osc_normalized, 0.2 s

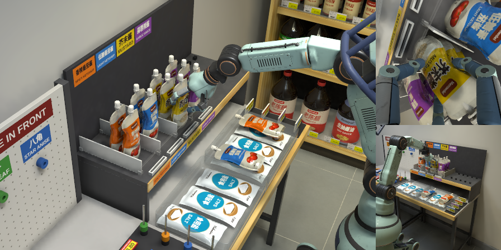R 623 46 280, 61 -1 -79, 79 -1 61, 55, tips 0 -36 147, 32 18 147, -31 17 147. Base. Camera 9 1290 1214, 34 -72 -60, -89 -46 4

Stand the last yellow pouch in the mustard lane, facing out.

[0.000, 0.000, 0.000, 0.000, 0.000, 0.000, 0.25, 0.000, 0.000, 0.000, 0.000, 0.000, 0.000, -0.004, 0.008, -0.004, 0.000, 0.000, 0.000]
